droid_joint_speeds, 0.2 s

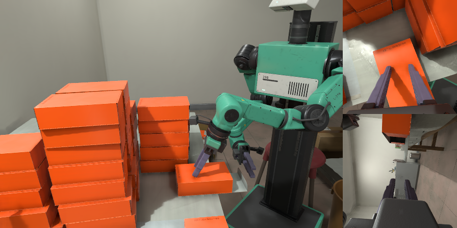R joints -36 -8 -6 116 91 -42 -14, 381 17 9, 73 68 0, 0 0 -100, 21. L joints 48 -11 -41 66 30 -85 168, 564 -90 65, 22 -34 -91, -84 -54 0, 40. Torso joints 685. Camera 1078 319 522, -65 -66 -37, -70 71 -4

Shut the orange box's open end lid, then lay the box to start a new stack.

[0.00, 0.00, 0.00, 0.00, 0.00, 0.00, 0.00, 0.73, -0.22, 0.14, 0.04, 0.42, -0.07, -0.17, 0.03, 0.50, 0.000]
